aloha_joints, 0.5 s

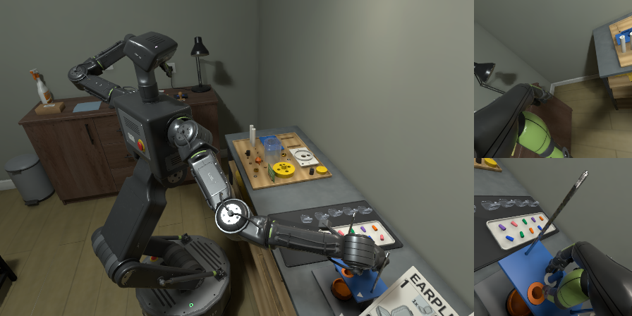R joints 134 117 -110 52 97 -75 -57, 189 -762 122, 5 7 -100, 99 -12 4, 19, tips 15 30 124, 24 64 126, 6 65 125, -10 41 59, -22 41 54. L joints 62 114 -34 111 108 -76 7, 312 482 386, 0 0 -100, -100 0 0, 96, tips 15 12 123, 21 -106 124, 4 -106 125, -13 -107 122, -28 -104 102. Torso joints 392. Base. Camera -375 -891 815, 56 62 -55, 73 -68 -3
[1.082, 1.997, -0.600, 1.944, 1.892, -1.323, 0.119, 1.00, 0.015, 0.012, 0.123, 0.021, -0.106, 0.124, 0.004, -0.106, 0.125, -0.013, -0.107, 0.122, -0.028, -0.104, 0.102, 2.344, 2.039, -1.917, 0.915, 1.701, -1.318, -0.999, 0.20, 0.015, 0.030, 0.124, 0.024, 0.064, 0.126, 0.006, 0.065, 0.125, -0.010, 0.041, 0.059, -0.022, 0.041, 0.054, 0.392, 0.000, 0.000, 0.000]

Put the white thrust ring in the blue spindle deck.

[1.082, 1.996, -0.600, 1.944, 1.892, -1.323, 0.119, 1.00, 0.015, 0.012, 0.123, 0.021, -0.106, 0.124, 0.004, -0.106, 0.125, -0.013, -0.107, 0.122, -0.028, -0.104, 0.102, 2.346, 2.040, -1.919, 0.914, 1.702, -1.317, -1.001, 0.37, 0.015, 0.020, 0.124, 0.024, 0.074, 0.126, 0.006, 0.075, 0.125, -0.010, 0.040, 0.062, -0.022, 0.040, 0.056, 0.392, 0.000, 0.000, 0.000]
